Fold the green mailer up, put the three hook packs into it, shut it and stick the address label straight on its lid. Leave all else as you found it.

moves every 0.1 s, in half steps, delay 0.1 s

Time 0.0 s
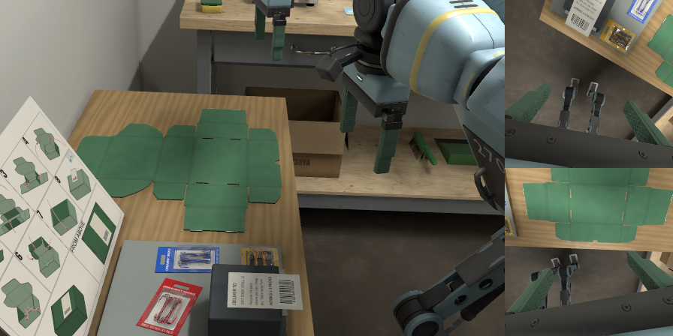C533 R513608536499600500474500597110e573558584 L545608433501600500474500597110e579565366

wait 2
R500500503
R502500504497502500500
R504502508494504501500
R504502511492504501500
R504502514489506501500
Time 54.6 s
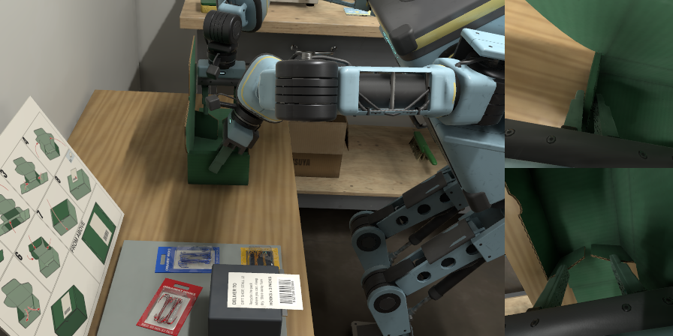C533 R488663569499600499400499498062e527592634 L487674519452587491499510599015e522593455

hold
hold
hold
hold
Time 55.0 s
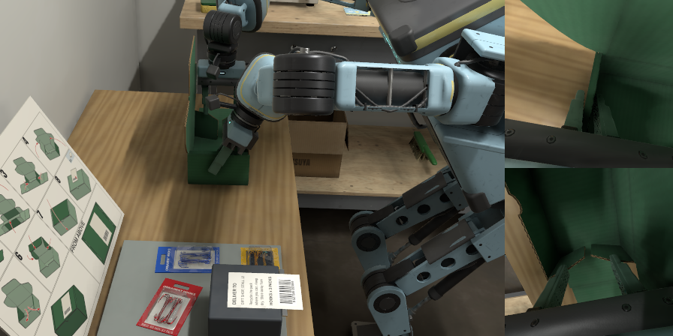C533 R488663569499600499400499498062e527592634 L487674518452587489499512599015e522592456

hold
hold
hold
L495512488
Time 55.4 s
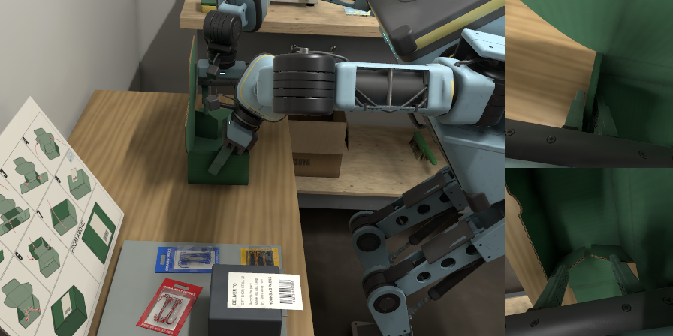C533 R488663569499600499400499498062e527592634 L487674518453587489499512599014e522592456

hold
L495512488
L492518488488500498500
L488526490481500498500
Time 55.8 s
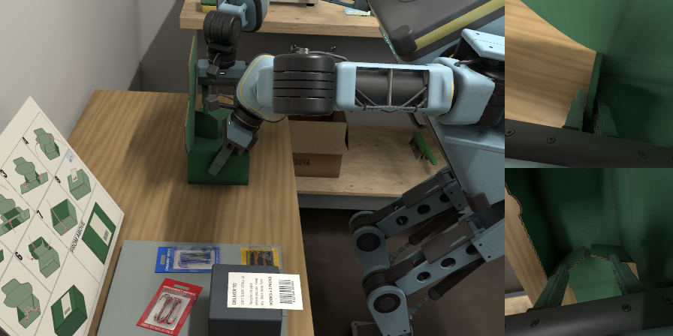C533 R488663569499600499400499498062e527592634 L487675518452587489499512599015e522593457

L488530490484500497500
L489532491
L490538490494498498497
L490544490493498496500
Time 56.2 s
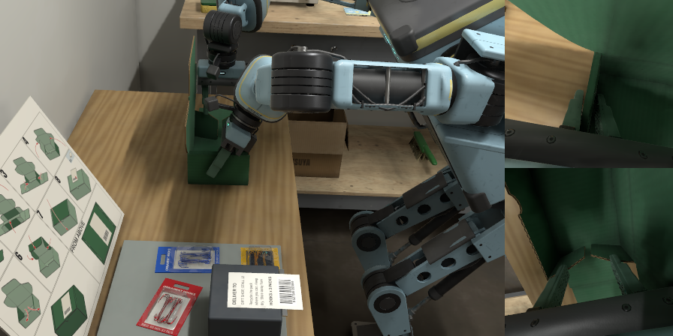C533 R488663569499600499400499498062e527592634 L486676518452586485500518598018e521594459

L493546489
L495544491
L496548492
L495550491
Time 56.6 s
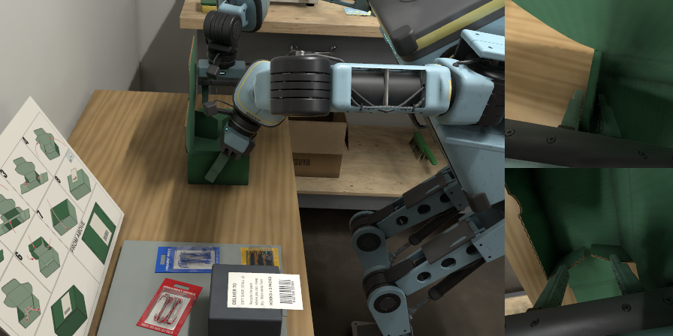C533 R488663569499600499400499498062e527592634 L485679518452586484500518598020e521595459

L495550491494498498506
hold
L494546492
hold
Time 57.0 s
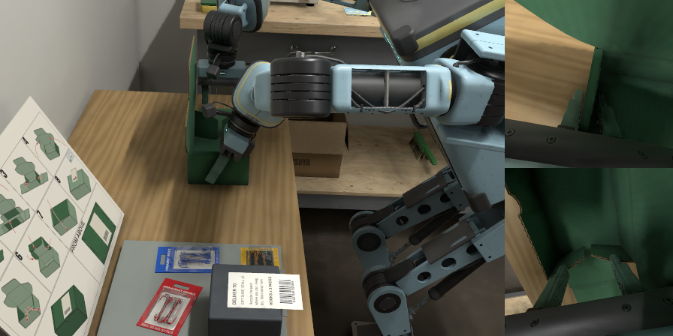C533 R488663569499600499400499498062e527593634 L486680518454587484500518598020e521596459

hold
hold
L494546492
L494548492
hold
L494550492
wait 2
L494524495493500502492
L497504497493500502510
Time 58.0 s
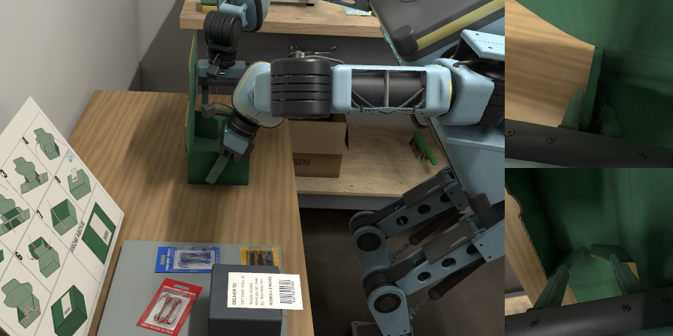C533 R488663569499600499400499498062e527592634 L486680518455588484500517598020e521596459

L496498499
hold
L497504500495500503500
L497504500
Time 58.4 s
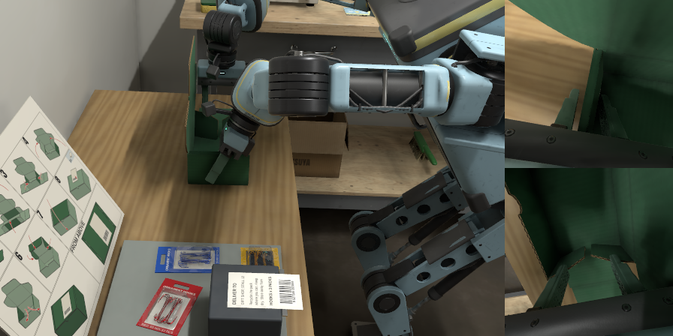C533 R488663569499600499400499498062e527592634 L486679517454587483500520598030e521595460

L499494502506500502500
L499482502513500500500
L497484500510500500482
hold
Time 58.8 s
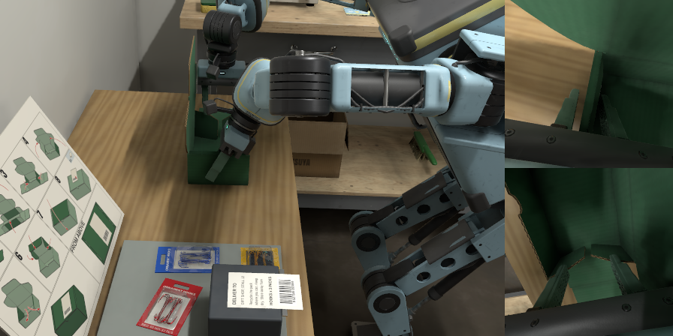C533 R488663569499600499400499498062e527592634 L486676518453587487500514599028e522593456

hold
hold
hold
hold
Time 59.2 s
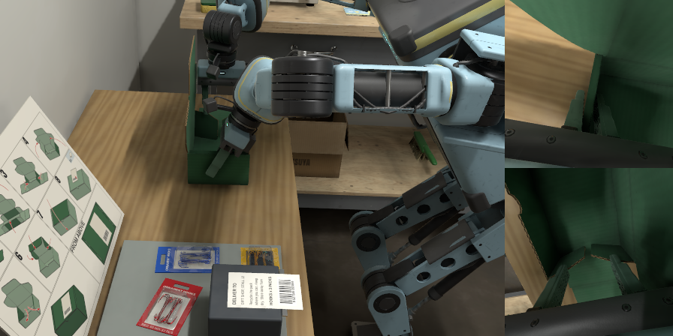C533 R488663569499600499400499498062e527592634 L486676518453587489500513599015e522594456

L496510492490498500500
L495518491483498499500
L495522491
L495526491491500498500
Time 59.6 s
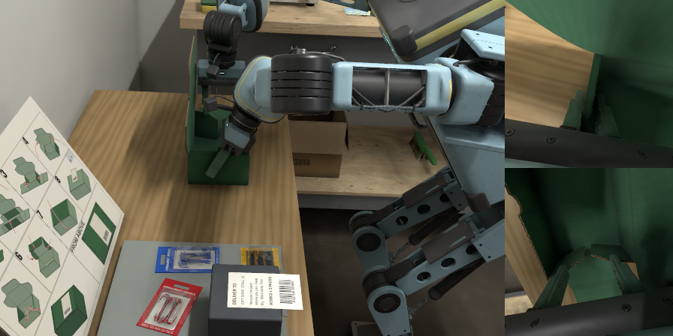C533 R488663569499600499400499498062e527592634 L486676518452586484499518598018e521594459

L495534491
L493542489493500496497
L495548488493498496500
L496548489
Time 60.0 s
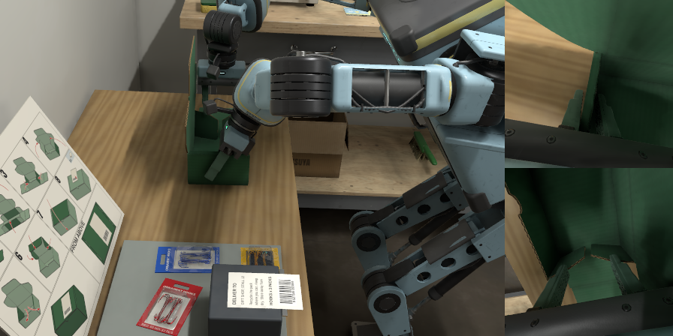C533 R488663569499600499400499498062e527592634 L485679518452586484500518598020e521595459

L498548490494498498506
L496550492
L495548491493500499500
hold
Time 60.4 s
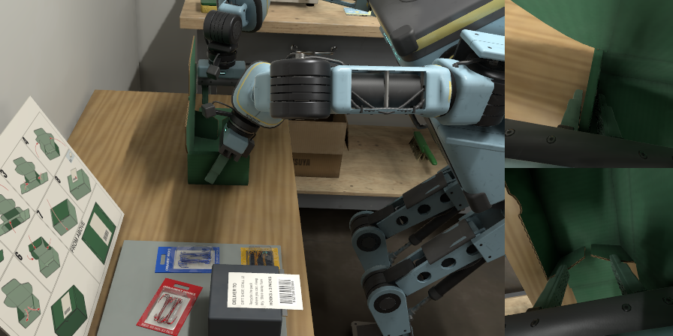C533 R488663569499600499400499498062e527592634 L485680518454587484500518598020e521596459

hold
L495528491490500502490
L493512489
L495508491
hold
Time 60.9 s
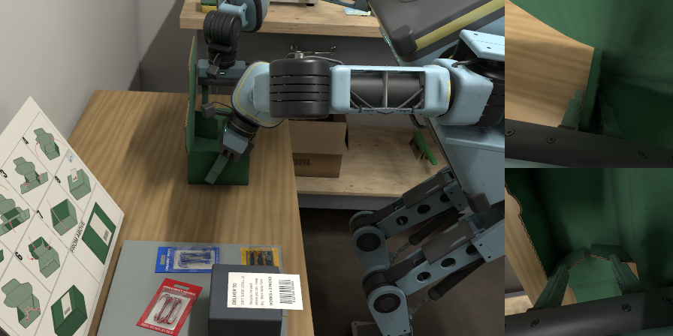C533 R488663569499600499400499498062e527592634 L485680517454588484500518598020e521596459

L495516491
L495524491487500503500
L493532489
L493538489
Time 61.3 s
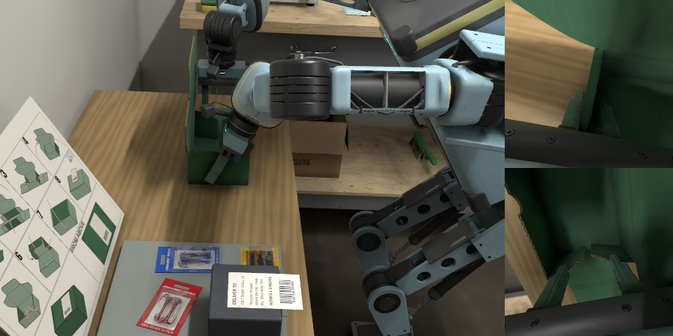C533 R488663569499600499400499498062e527592634 L485680518454588484500517598020e521596459

L493544489e494516523
L493548489e493520528
L493550489e494520523
hold
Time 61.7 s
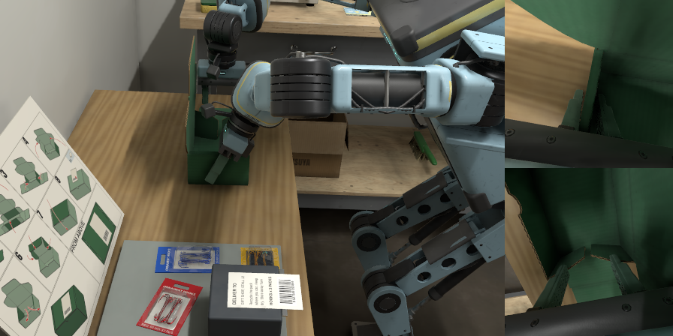C533 R488663569499600499400499498062e527593634 L485680518454588485500517598020e521595459

hold
hold
L493550489490500502509
L493550489492500504500
L493552489
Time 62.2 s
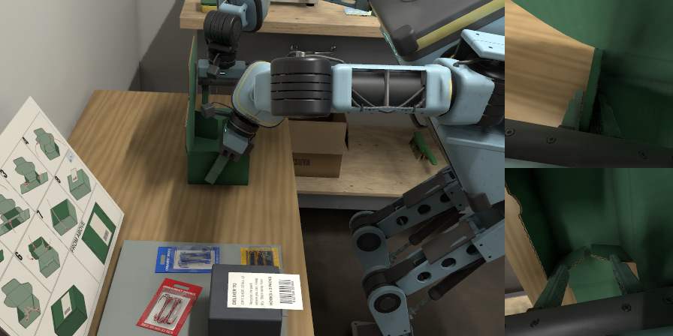C533 R488663569499600499400499498062e527592634 L485680517455588484500518598021e521595459

L493550489493498505509
hold
hold
hold
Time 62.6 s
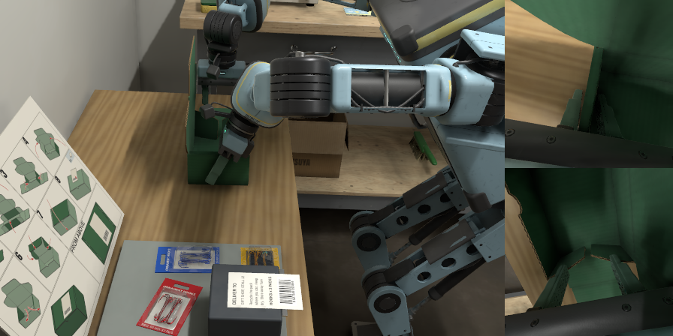C533 R488663569499600499400499498062e527592634 L486680517455588484501518598021e521595459

L494532492493498505506
L495518496
R502528504 L497506497493498499500
R503528505 L500498497494496492500
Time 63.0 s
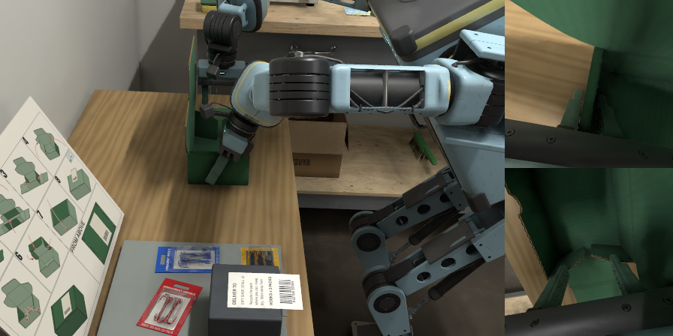C533 R488663569499600499400499498062e527592634 L486680517457589484500518598021e521595459

L503496500494494479500
R504528508 L506500499494492467506
L508504499496492461500
R505528507 L510508498496492461506
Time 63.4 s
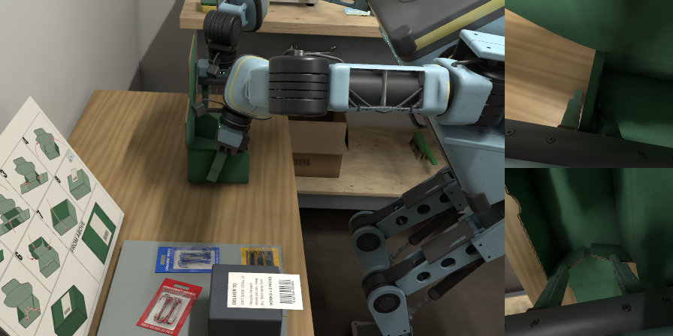C533 R488663570499600499400499498062e527592635 L487679518475595482499519598020e521595460

L507508498496496473500
L504506498495498488506
L501504498
L501504498495500496506
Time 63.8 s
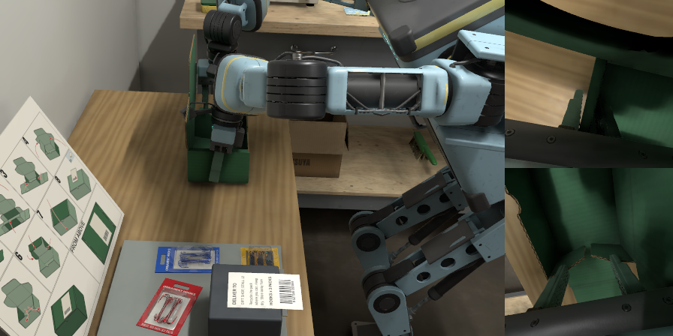C533 R488663570499600499400499498062e527592635 L488679518485597481499519598019e521596461

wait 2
L494502498496502512500
L490500497494506526500
L485498496494506536500
L485500496494506536500
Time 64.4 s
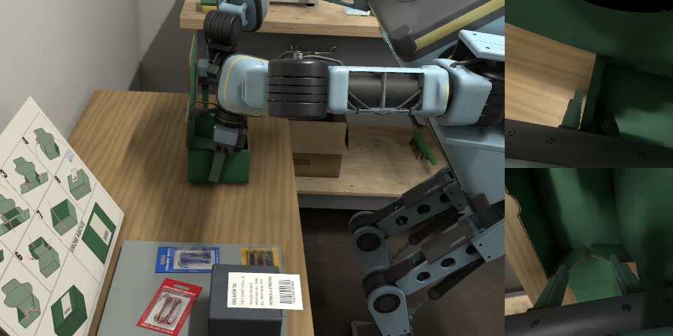C533 R488663570499600499400499498062e527592635 L487679518474595482500518598020e521595460

L484504495493506533500
L485506493493504528500
L488512493494502521500e497500513
L491520492493500512506
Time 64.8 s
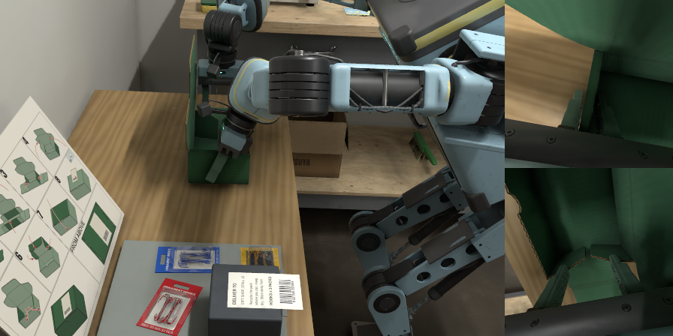C533 R488663570499600499400499498061e527592635 L486679517457589484500518598020e521594459

L491526492
L492534494
L492540494
L494544492
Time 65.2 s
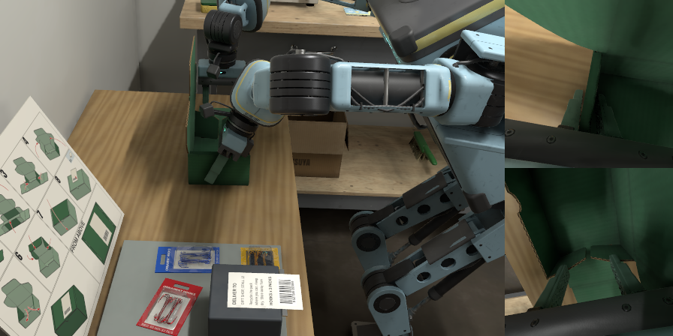C533 R488663570499600499400499498061e527593635 L485680517455588484501518598020e521594459

L494546492
hold
hold
L495526493492498504507
L495510496
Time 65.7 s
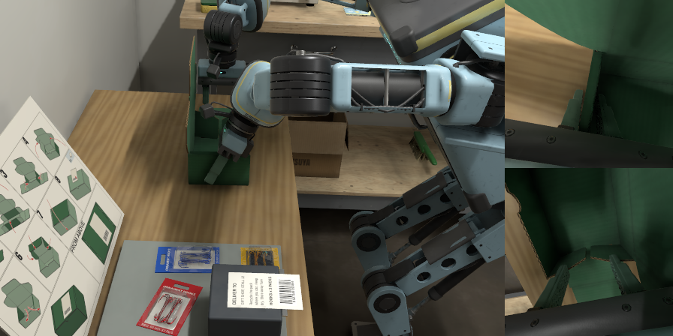C533 R488663570499600499400499498061e527593635 L485680517455588485501517598020e521595459

L495500496
R504528508503498497506 L496494499493498505507
L496494499
hold
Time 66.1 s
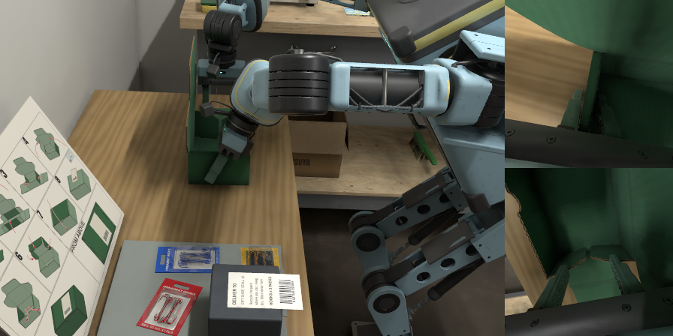C533 R488663570499600499400499498065e527592635 L485679517455588483500519598020e521594460

hold
hold
L497504497
L495508496
L495516496
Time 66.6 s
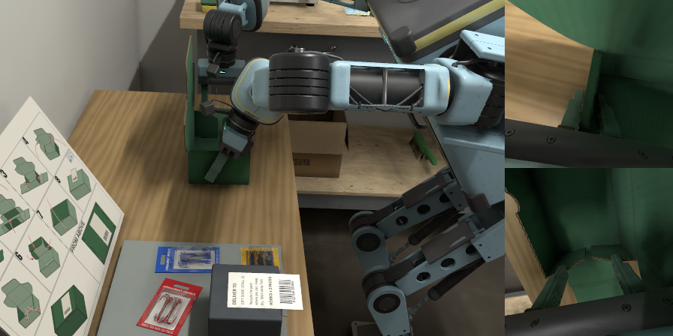C533 R488663570499600499400499498065e527592635 L485679517455588483500519598020e521594460

L495522493
L495530493
L495538493
L495542493
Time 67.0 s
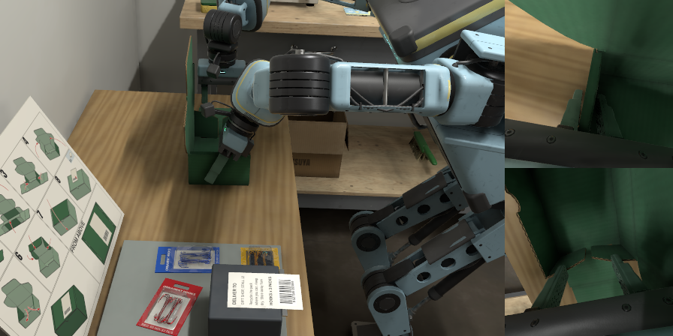C533 R488663570499600499400499498065e527593635 L485680517454587483499519598022e521595460

L495544493495500503507
L495544493
L495542493495500503500
hold
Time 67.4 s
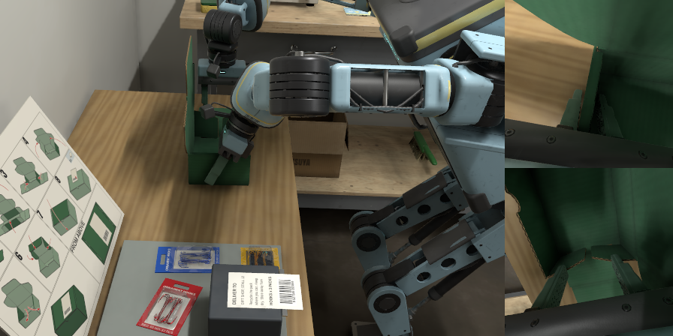C533 R488663570499600499400499498065e527593635 L485680517455588483500519598022e521595460

hold
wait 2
R505488504 L494536495496500505506
R506454505504502498497 L494532495
R504454514502516501500 L494526495
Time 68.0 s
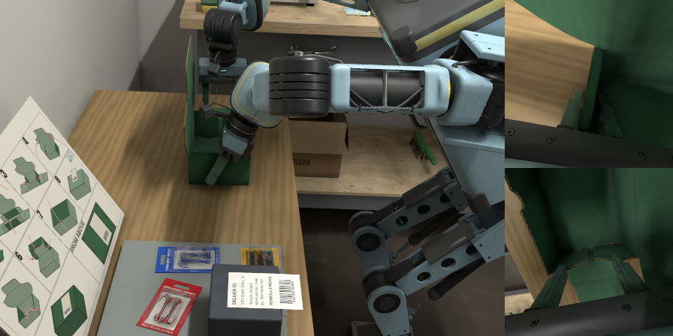C533 R489659571500600500400500499062e528591635 L485680517455588483500518598021e521595460

R507482526500528500497e514482524 L494522495
R508504538501534498500e516488528
R508506538503536500497
R508508538503538500500
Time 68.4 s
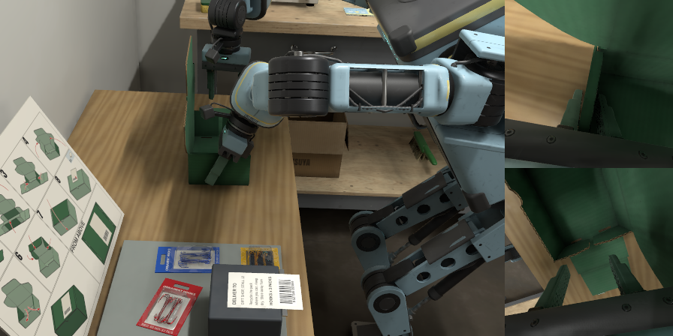C533 R492657577500600501402500522056e531588641 L485680517455588483500518598021e521595460

R505504538500538500497
R505508538500536500500
R502510538502536501497
R501512537502536501500
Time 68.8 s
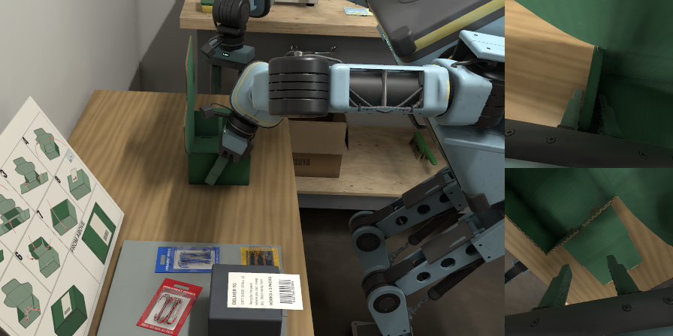C533 R493658585499600501412499548050e535588648 L485680517455588483500518598021e521595460

R498512537500536500497e515500523
R497514536501536498500e513498519
R495512535501536498497
R494516536502536501500
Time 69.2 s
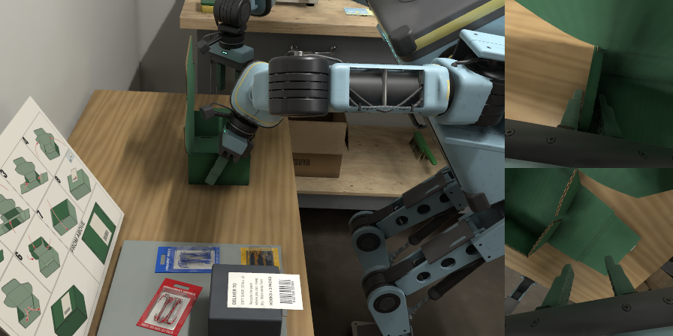C533 R493660593500600502428499570044e538589652 L485680517455588483499518598021e521595460

R491516536502536501497
R491516536500536500500
R491516536500536500497
R491516536502538501500
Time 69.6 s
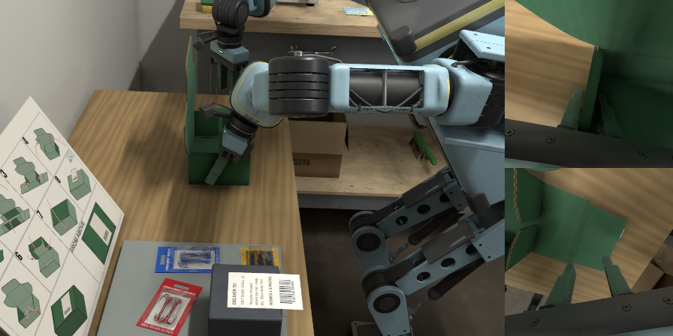C533 R492663601499600502450498586038e541591657 L485680517455588484499518598021e521595460

R489516535503538500497e510500510
R489518535501536498500e510498510
R489518535500536500497
R491520536502536501500
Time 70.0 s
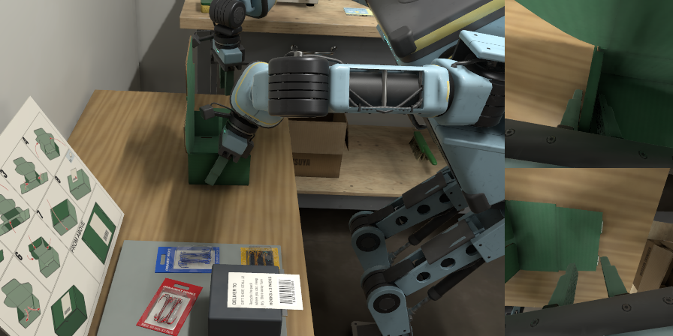C533 R490666609500600503475497597032e543591659 L485680517455588484499518598021e521595460

R491526536502536501497
R492546529502530501500
R494564523500522500497
R496558515500512500500
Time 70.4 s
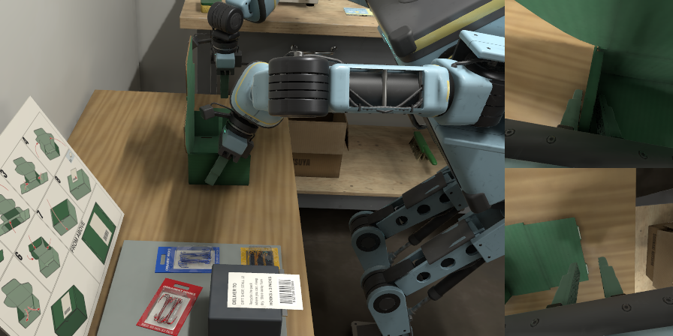C533 R489675615500600503497497600026e544596661 L485680517455588484499518598021e521595460

R498540506500504500497
R499528502
R497522500500500500497e495504496
R497514500e497498495 Le496506515
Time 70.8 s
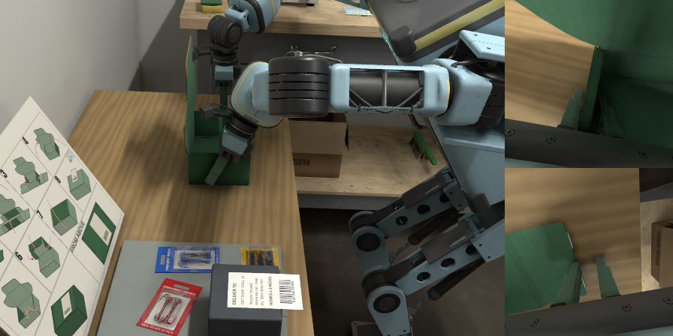C533 R489681616500600503499497600020e543598661 L485680517456588484499518598021e521595459

R497512500501500498497
hold
R497512503503500500497
hold
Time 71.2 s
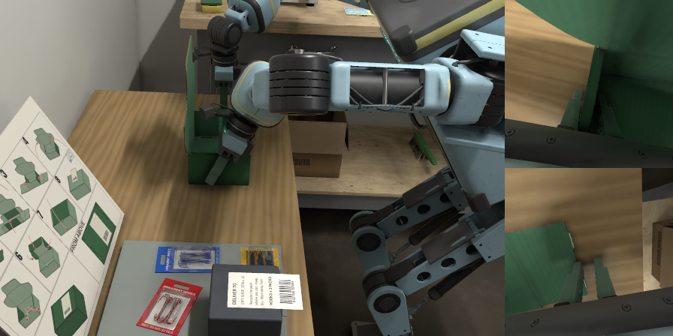C533 R489681616500600503499497600015e543598660 L485680517456588484499518598021e521594460

R498512506500500500497
hold
R496512507503500500497
hold
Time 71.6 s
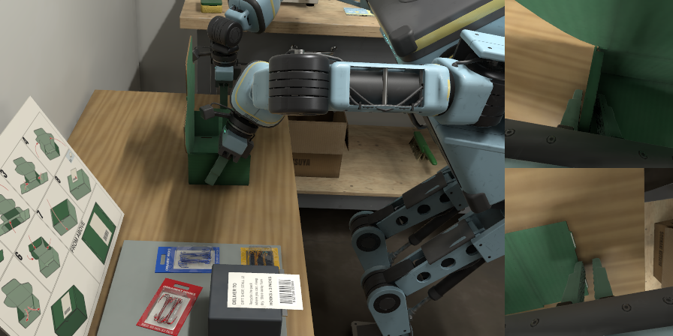C533 R489681615500600502499498600011e543598660 L485680517456588484499518598021e521594460

R498512509504500498497
hold
R498512509503502500497
hold
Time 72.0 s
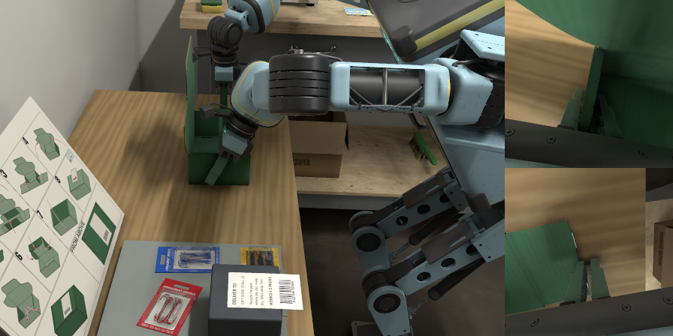C533 R489682616500600503499497600000e543598660 L485680517456588484499518598021e521594460

R497504503503500500500
R496496502
R496492499501498498500
hold
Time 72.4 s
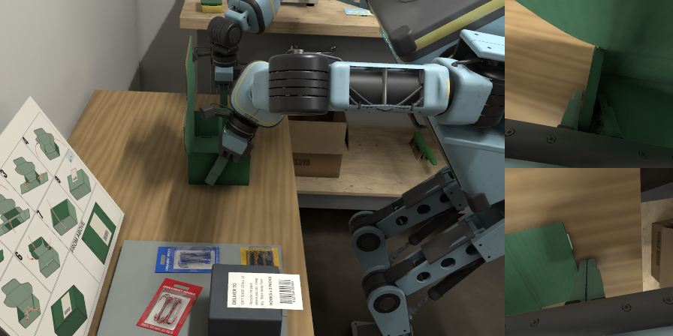C533 R489681616500600503499497600000e543598660 L485680517456588484499518598021e521594460

R497502497
R497510500
R497516497
R499510492
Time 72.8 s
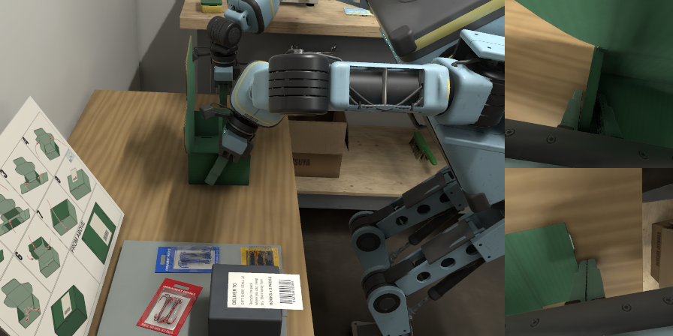C533 R489682616500600504499496600000e543598660 L485680517456588484499518598021e521594460

R499506486
R498506483
R498506483
R497504487
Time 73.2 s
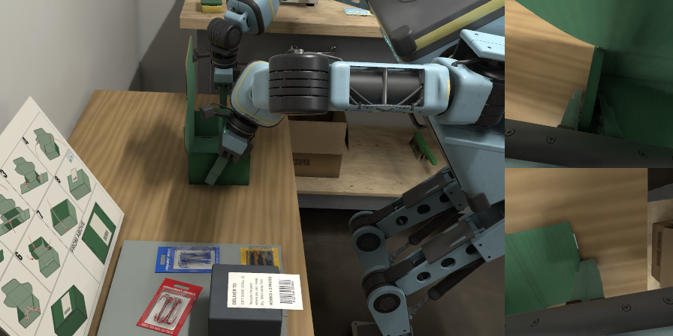C533 R489682614500600504499496600000e542598659 L485680517456588484500518598021e521594460

R497498487
R499486486493500499500
R499476486487500500500
R497468482480498499500
